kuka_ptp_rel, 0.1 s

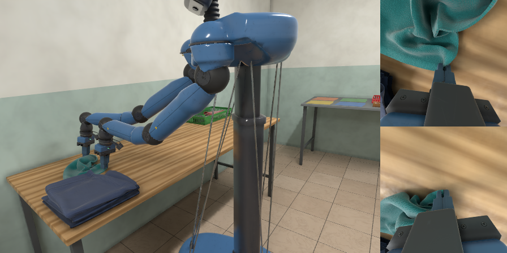R joints 13 50 43 5 -85 5, 722 -344 28, 16 5 -99, -30 -95 -10, 4. L joints -41 45 53 -6 -88 3, 580 -185 26, 20 -2 -98, -60 -79 -10, 6. Torso joints 606. Base. Camera 233 958 505, -9 -96 -26, -99 11 -5

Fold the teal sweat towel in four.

R: PTP_REL {A1 0.04, A2 0.17, A3 0.04, A4 0.01, A5 -0.25, A6 -0.02}
R: GRIP(6.4)
L: PTP_REL {A1 0.00, A2 0.19, A3 -0.02, A4 0.02, A5 -0.21, A6 -0.02}
L: GRIP(7.0)
SET_torso({t1 9.5})
